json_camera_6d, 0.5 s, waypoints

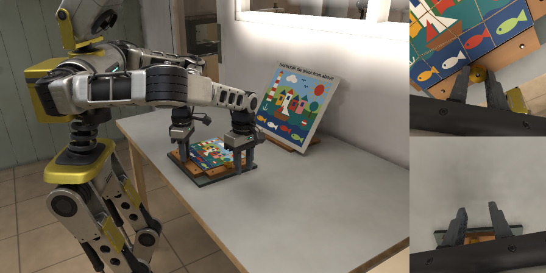R 117 93 1007, 5 91 41, -80 29 -53, 35. L -69 68 1175, 5 91 42, -28 42 -86, 25. Base. Camera 601, -5 -91 -42
{"right": {"position": [0.117, 0.093, 1.007], "rotation": [0.603, 0.304, -0.737, -0.796, 0.286, -0.534], "gripper": 0.035}, "left": {"position": [-0.069, 0.068, 1.175], "rotation": [0.957, 0.075, -0.280, -0.285, 0.417, -0.863], "gripper": 0.025}, "base": [0.000, 0.000, 0.000]}

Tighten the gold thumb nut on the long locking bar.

{"right": {"position": [0.116, 0.093, 1.008], "rotation": [0.605, 0.308, -0.734, -0.795, 0.291, -0.533], "gripper": 0.035}, "left": {"position": [-0.069, 0.068, 1.175], "rotation": [0.109, 0.410, -0.905, -0.993, 0.090, -0.079], "gripper": 0.015}, "base": [0.000, 0.000, 0.000]}
